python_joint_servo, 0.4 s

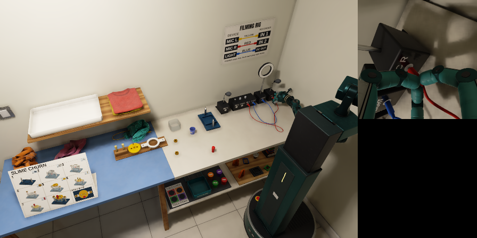R joints -65 46 48 -105 25 -75, 313 696 844, 2 74 -67, -1 -67 -74, 3, tips 0 -5 133, 10 6 136, -11 6 135. Torso joints 536. Base. Camera -1075 -577 2196, 26 69 -68, 92 -38 -2
arm.servo_j([-1.128, 0.801, 0.844, -1.830, 0.435, -1.306])
arm.gripper.move(0.003)
arm.move_thumb(0.000, -0.005, 0.133)
arm.move_index(0.010, 0.006, 0.136)
arm.move_middle(-0.011, 0.006, 0.135)
torso.move(0.536)
base.move(0.000, 0.000, 0.000)

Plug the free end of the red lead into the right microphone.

arm.servo_j([-1.138, 0.832, 0.784, -1.761, 0.417, -1.382])
arm.gripper.move(0.000)
arm.move_thumb(0.000, -0.005, 0.134)
arm.move_index(0.003, 0.002, 0.133)
arm.move_middle(-0.002, 0.001, 0.133)
